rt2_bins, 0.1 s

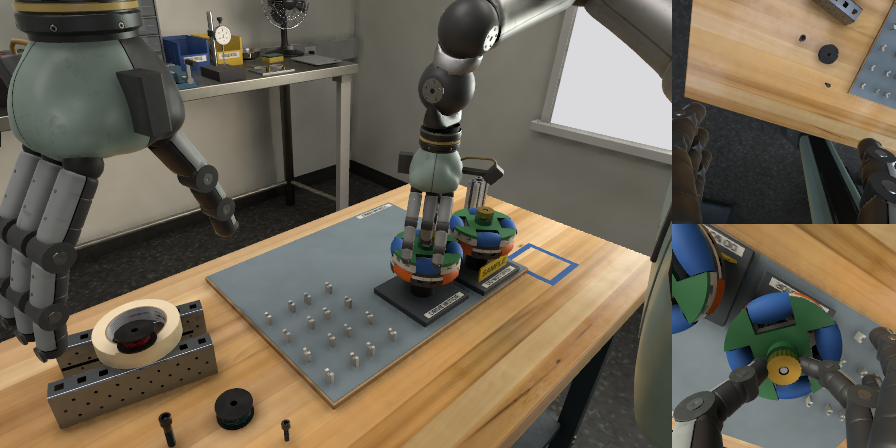R 415 -194 142, 0 1 -100, -32 95 1, 22, tips 0 -21 144, 23 79 144, 0 19 147, -23 78 145. L 430 279 338, 0 0 -100, 0 -100 0, 126, tips 0 76 145, 23 -74 147, 0 -74 147, -23 -74 147. Base. Camera 168 413 513, 51 -71 -49, -81 -58 0

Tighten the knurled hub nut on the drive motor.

0 128 128 128 128 128 115 240 128 128 128 128 128 128 128 128 128 128 128 128 128 128 128 128 128 128 0 128 128 128 128 128 128 128 128 128 128 128 128 128 128 128
